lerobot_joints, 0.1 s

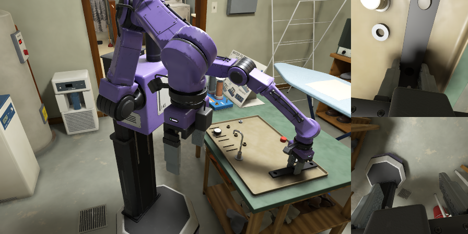R joints 170 -14 -35 100 47 -96 -8, 419 -384 416, 0 0 -100, 0 -100 0, 94. L joints 101 -14 -14 50 37 -63 64, 639 185 22, 0 0 -100, 76 -65 -1, 32. Torso joints 725. Base. Camera 606 -720 736, -46 72 -51, 85 53 -1
{"right_j1.pos": 169.6, "right_j2.pos": -14.3, "right_j3.pos": -34.8, "right_j4.pos": 100.2, "right_j5.pos": 46.7, "right_j6.pos": -95.5, "right_j7.pos": -7.9, "right_grip.pos": 100, "left_j1.pos": 101.3, "left_j2.pos": -13.7, "left_j3.pos": -14.1, "left_j4.pos": 49.8, "left_j5.pos": 37.4, "left_j6.pos": -62.9, "left_j7.pos": 64.3, "left_grip.pos": 34, "t1.pos": 725.1, "forward.pos": 0.0, "left.pos": 0.0, "turn_left.pos": 0.0}

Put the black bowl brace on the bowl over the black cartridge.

{"right_j1.pos": 169.8, "right_j2.pos": -14.3, "right_j3.pos": -34.8, "right_j4.pos": 100.3, "right_j5.pos": 46.7, "right_j6.pos": -95.5, "right_j7.pos": -7.9, "right_grip.pos": 100, "left_j1.pos": 111.0, "left_j2.pos": -13.6, "left_j3.pos": -13.0, "left_j4.pos": 58.7, "left_j5.pos": 38.2, "left_j6.pos": -64.2, "left_j7.pos": 63.6, "left_grip.pos": 1, "t1.pos": 725.2, "forward.pos": 0.3, "left.pos": 0.0, "turn_left.pos": 0.0}
